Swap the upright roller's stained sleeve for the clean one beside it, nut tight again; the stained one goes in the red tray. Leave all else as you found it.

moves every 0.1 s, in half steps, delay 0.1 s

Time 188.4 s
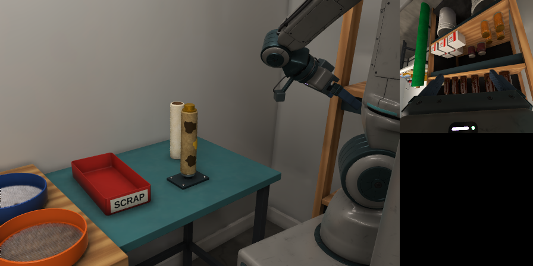C520 R595561479582554516480502598110e587480409

hold
R499500502
R492496505503504502500
R482492510511510504500
R470486519520518510500
R455484529527524514500
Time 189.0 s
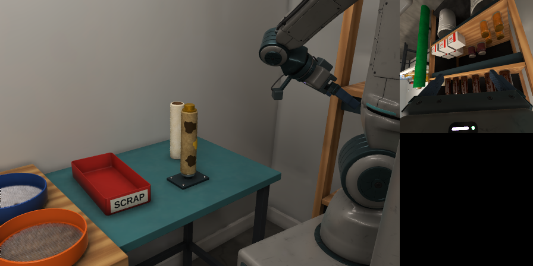C520 R593560480582555515485496599110e584480410

R440482539532528517500
R425484544537534520500
R411486552541538525500e432508529
R397490560544542528500e429514537
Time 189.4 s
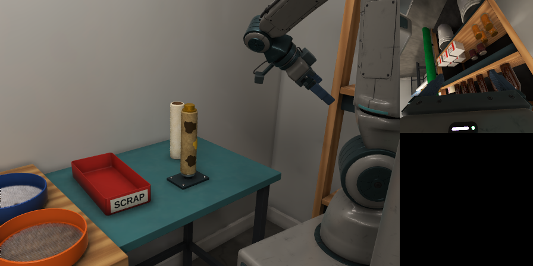C520 R579557488577563511509472596110e572481414

R384496566544546531500e429520546
R370504569542548534500e426526554
R364514573540548538500e429530560
R360522575537550540500e433534565
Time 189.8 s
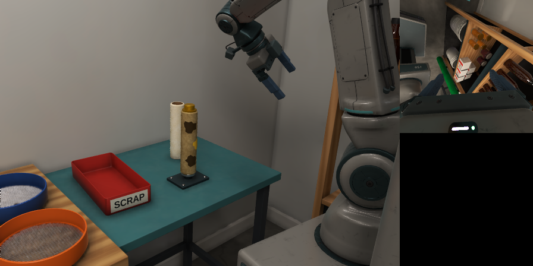C520 R558556500567574509541453578110e560484422

R357528573533552543500e440540569
R358532571526552546500e448544572
R365534566520550545500e457548572
R374532563516548544500e467550571
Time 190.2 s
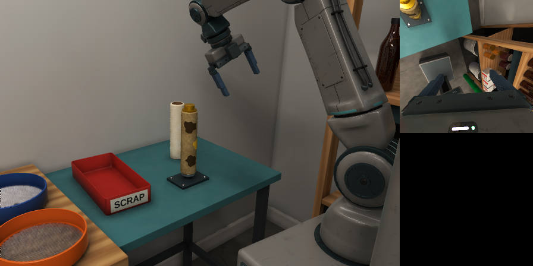C520 R529561514546589507578456545110e547492436

R385530557509546543500e476550567
R398526551504542540500e482546561
R413520544502538536500e488542556
R429516537500532531500e494536545
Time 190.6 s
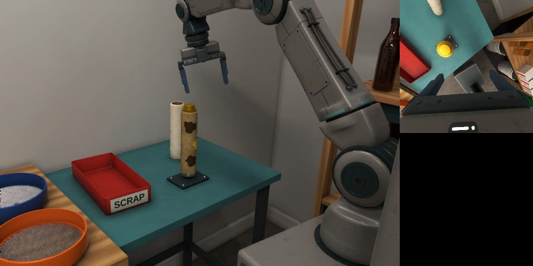C520 R503568527517598503598483510110e541505453

R445510530499526525500
R462506521498520520500
R476504513499512513500
R490502506
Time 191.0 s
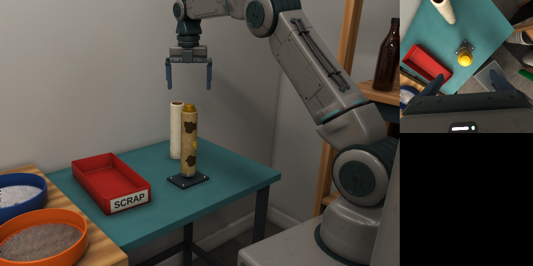C520 R493570533502600500600498493110e540509459

hold
hold
hold
R503506502500500500492
R503516507500500500469
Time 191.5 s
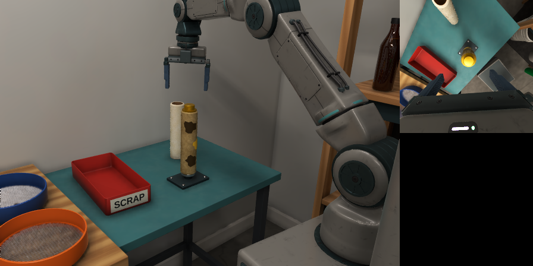C520 R492571533500600500600500491110e540510459

R506534513
R509548517500500500480
R510556515
R506554513500500500492
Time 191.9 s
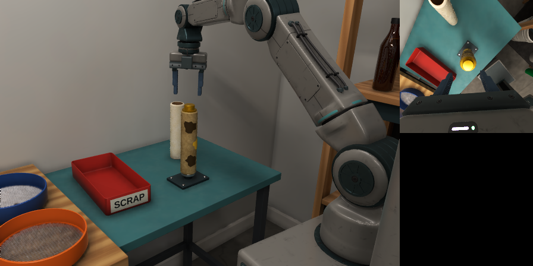C520 R493578536500600500600500491059e540512462

R505542508
R503532502
R500518500
R500510500
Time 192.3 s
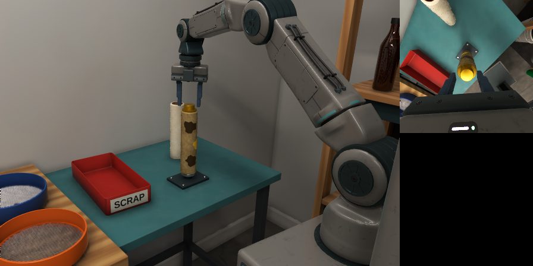C520 R494586537500600500600500491050e539514463

hold
hold
hold
R500500500500500500460
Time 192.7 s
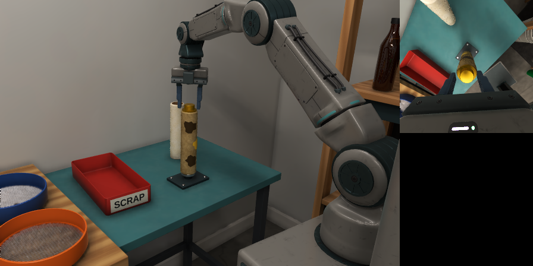C520 R494587537500600500600500491050e539514463

R500500500500500500460
R500500500500500500460
R497500501500500500490
R497500501500500500490
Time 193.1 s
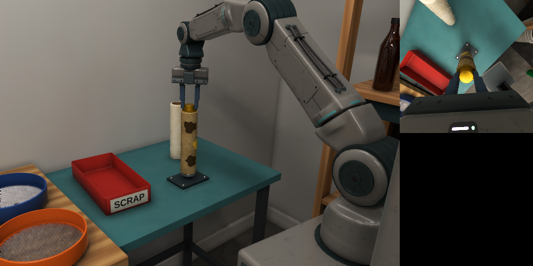C520 R494587537500600500600500491032e539514463

R497500501500500500490
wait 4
R497500501500484500500
R497500501500462500500
R497500501500430500500
R497500501502404501500
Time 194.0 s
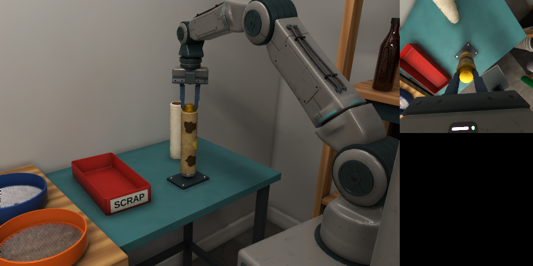C520 R494587537500600500600500509032e540514463

R497500501502390501500
R496500500502388501500
R496500500500386500500
R496500500502386501500
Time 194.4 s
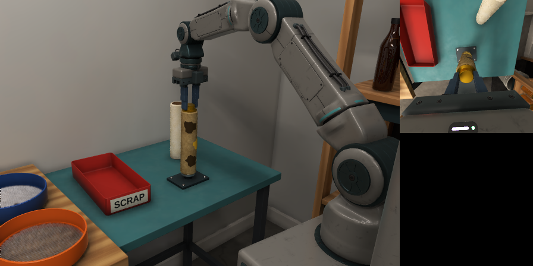C520 R495587537501600500559500581032e544514466

R496500500502386501500
R497500498501386503500
R495500497499386502500
R495500497500386500500
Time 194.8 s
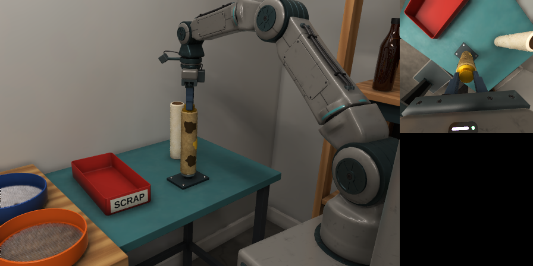C520 R495587538500600500494500600032e547514468

R495500497500386500500
R495500497499386502500
R496500495499386502500
R496500495499386502500
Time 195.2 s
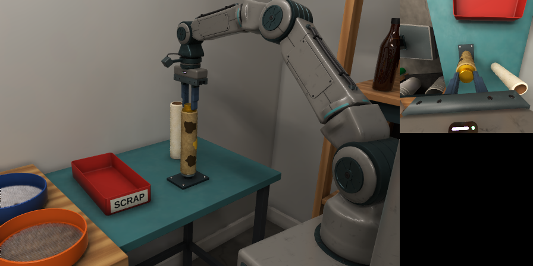C520 R495587538501600500425500566032e550515471

R496500495499386502500
R496500495499386502500
R496500495499386502500
R496500495499390502500
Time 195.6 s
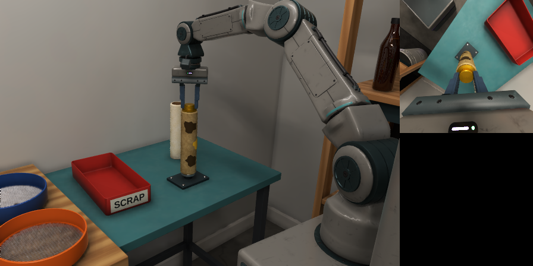C520 R494587538501600500400501493032e554516474

R497496493499414502500
R497494493499442502500
R499492495499470502500
R499492495499488502500
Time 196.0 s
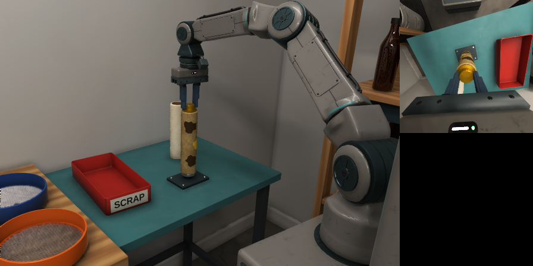C520 R494587538501600501418501443032e556518476

hold
hold
R499492495499498502524
hold
R499492495499500502500
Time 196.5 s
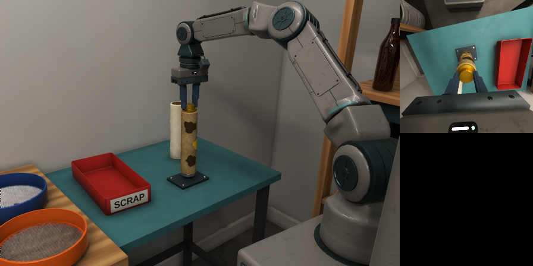C520 R494587538501600501419501441034e556518476

hold
R499504502500510500500
R499506502500524500500
R499506502500550500500
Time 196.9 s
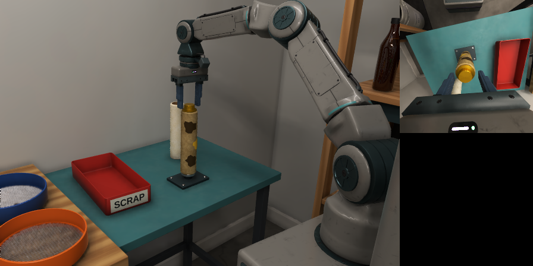C520 R494586537500600500418500443056e556517476

R501504503498582499500
R500500500498604499500
R500500500500612500500
R500498500500614500500
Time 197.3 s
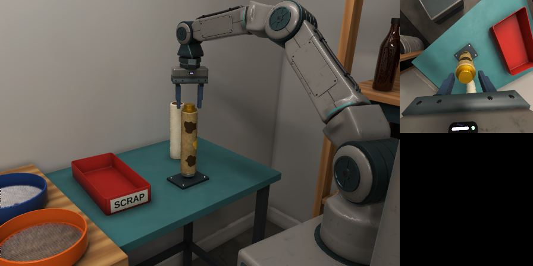C520 R494587538500600500400500491056e554517474

R502498501500614500500
R500500500500612500500
R500500500500612500500
R500500500498612499500
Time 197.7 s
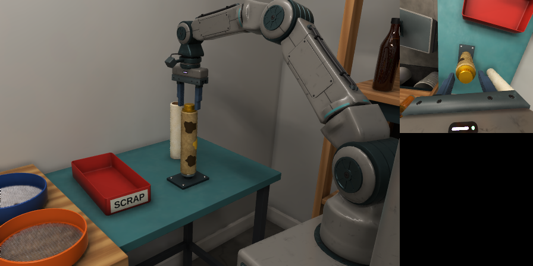C520 R494587538500600500424500565056e551515471

R502500501498612499500
R500500500498612499500
R500500500500612500500
R500500500500614500500
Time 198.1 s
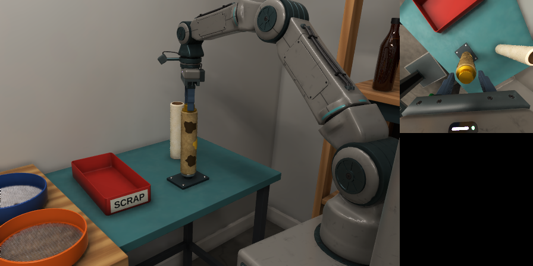C520 R494587538500600500493500600056e547515469

R500500500500614500500
R500498500498612499500
R502500501498612499500
R502500501498612499500
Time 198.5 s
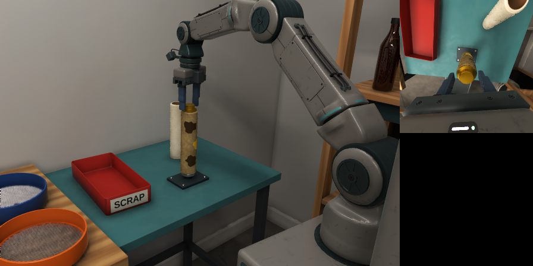C520 R494587538500600500567500574056e543514466

R500500500500612500500
R500500500500612500500
R500500500500612500500
R500500500500612500500
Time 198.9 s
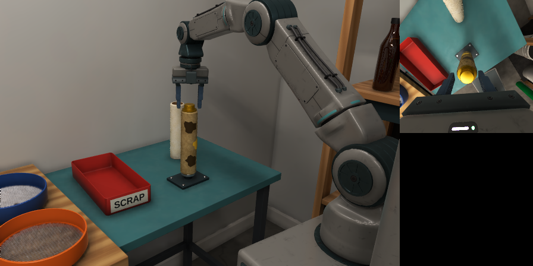C520 R494587538500600500600500504056e539514464

R500500500500614500500
R500500500498614499500
R500500500498612499500
R500500500500612500500
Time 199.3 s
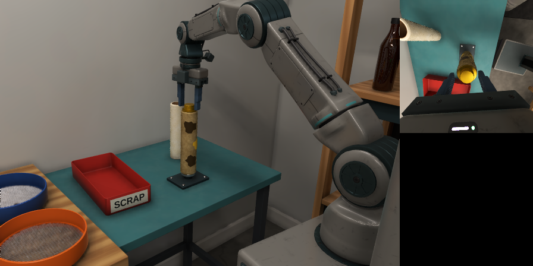C520 R494587538500600500572500431056e535515461

R500500500500612500500
R501500498500598500500
R502500497500572500500
R500498496500542500500
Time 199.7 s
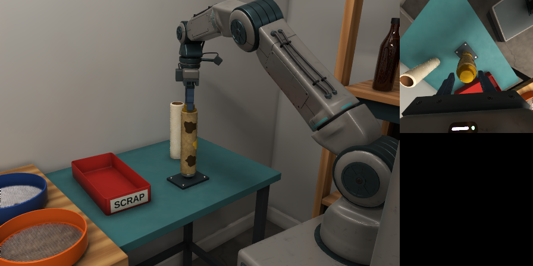C520 R494587538500600500498500400056e531516459

hold
hold
hold
R501500498500500500460
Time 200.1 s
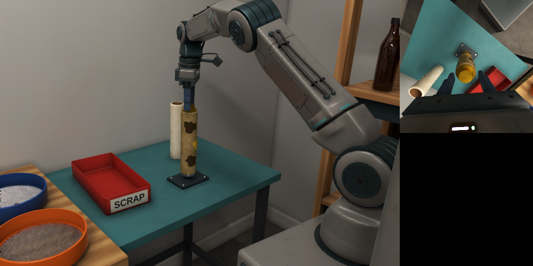C520 R494587537500600500486500401056e531516458

R500500500500500500460
R500500500500500500460
R499500497500500500490
R499500497500500500490
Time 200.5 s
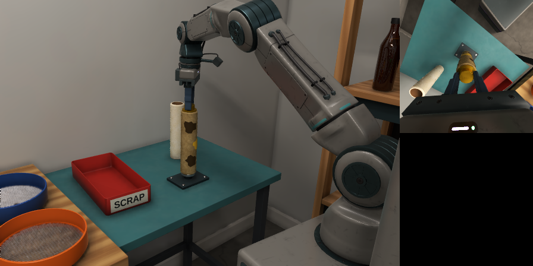C520 R494587537500600500486500401033e531516458

R499500497500500500490
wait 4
R501496498500482500500
R500492500500462500500
R500490500500430500500
R498490499500404500500
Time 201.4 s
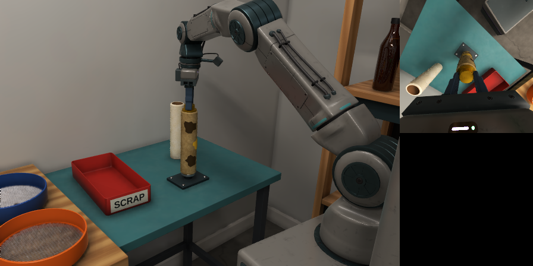C520 R494587537500600500498500400033e531516459

R498490499500390500500
R498490499500388500500
R498490499499388502500
R498490499499386502500
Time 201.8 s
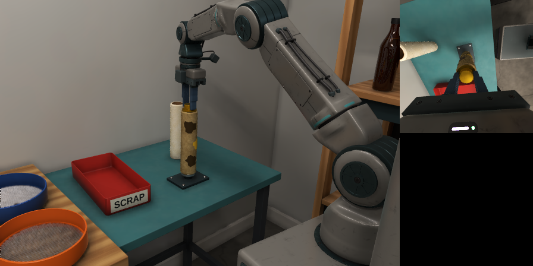C520 R494587537501600500564500423033e535515461

R498490499501386503500
R498490499502386501500
R498492499502388501500
R498492499502388501500
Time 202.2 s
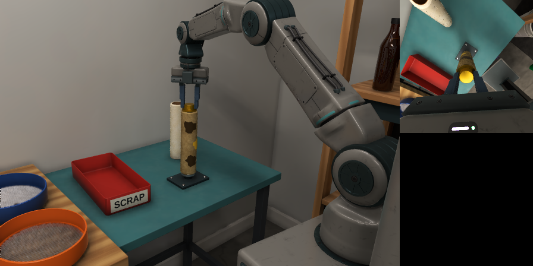C520 R494587537501600500600499493033e539514463

R498492499501386503500
R498492499499386502500
R498492499499388502500
R498492499501388503500
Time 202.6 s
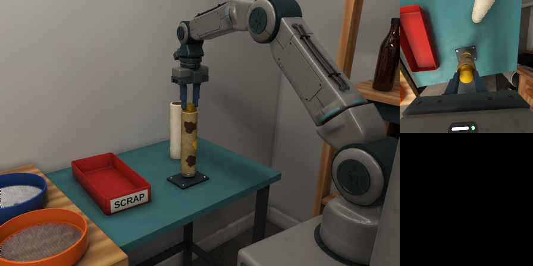C520 R494587537501600500575500566033e543514465

R497492498501386503500
R497492498501386503500
R497492498502388501500
R497492498502388501500
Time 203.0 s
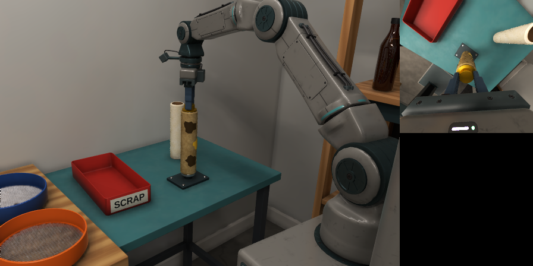C520 R495587538500600500505500600033e547514468

R497492498499386502500
R497492498499386502500
R497492498499388502500
R497492498501388503500
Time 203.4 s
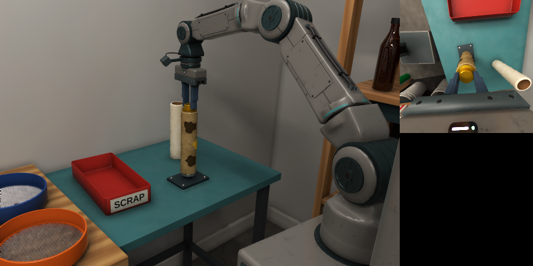C520 R495587538501600500425501566033e551515472

R498492496501386503500
R498492496501386503500
R498492496499386502500
R498492496499392502500
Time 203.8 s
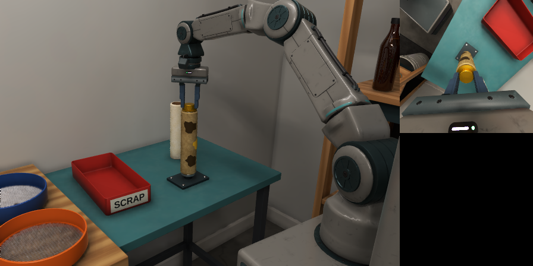C520 R494587538501600500400501502033e554516473

R497492498499416502500
R497492498501444503500
R498492499501470503500
hold
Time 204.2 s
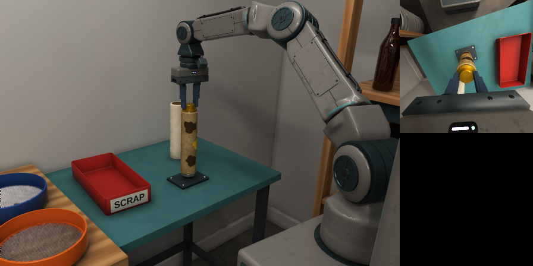C520 R494587538501600500416501445033e556518476

hold
hold
R497492498499502502523
hold
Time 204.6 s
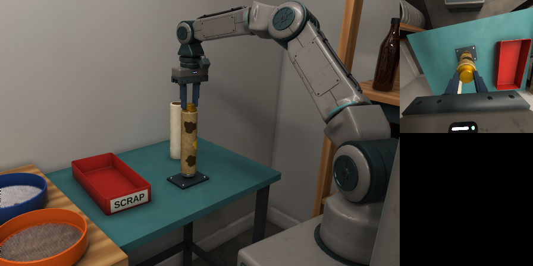C520 R494587538501600500420501440033e556518476

hold
R502502501
R502504501500510500500
R502506501500524500500
